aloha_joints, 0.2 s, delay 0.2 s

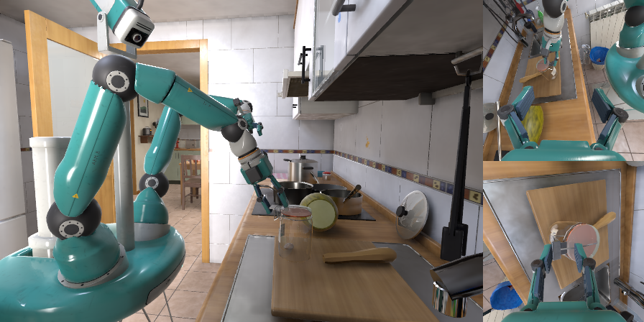R joints -30 23 106 -40 39 -26, 524 -31 1061, 47 11 -87, 87 -20 45, 38. L joints 17 2 90 38 91 57, 408 217 1235, 13 -83 -54, -94 7 -33, 96. Torso joints 537. Camera 530 -739 1247, -14 99 -10, 99 14 0
[0.292, 0.030, 1.575, 0.656, 1.590, 0.994, 1.00, -0.520, 0.394, 1.841, -0.700, 0.681, -0.462, 0.40, 0.537]

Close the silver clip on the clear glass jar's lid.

[0.292, 0.028, 1.577, 0.656, 1.590, 0.994, 1.00, -0.544, 0.341, 1.861, -0.662, 0.726, -0.481, 0.80, 0.537]
